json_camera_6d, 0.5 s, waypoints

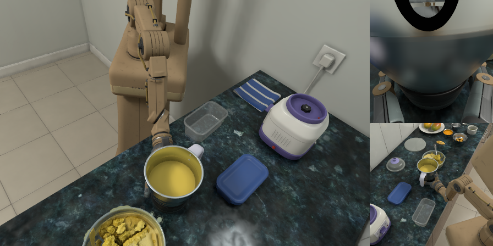R -40 174 617, 19 86 -48, -97 9 -24, 106, tips 0 -63 122, 10 62 123, -10 62 123. Camera 614, 13 -65 -75
{"arm": {"position": [-0.040, 0.174, 0.617], "rotation": [0.165, -0.507, -0.846, -0.967, 0.086, -0.240], "gripper": 0.106, "thumb": [0.000, -0.063, 0.122], "index": [0.010, 0.062, 0.123], "middle": [-0.010, 0.062, 0.123]}}

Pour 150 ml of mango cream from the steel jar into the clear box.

{"arm": {"position": [-0.040, 0.174, 0.616], "rotation": [0.164, -0.507, -0.846, -0.967, 0.086, -0.240], "gripper": 0.094, "thumb": [0.000, -0.055, 0.122], "index": [0.010, 0.054, 0.123], "middle": [-0.010, 0.054, 0.123]}}
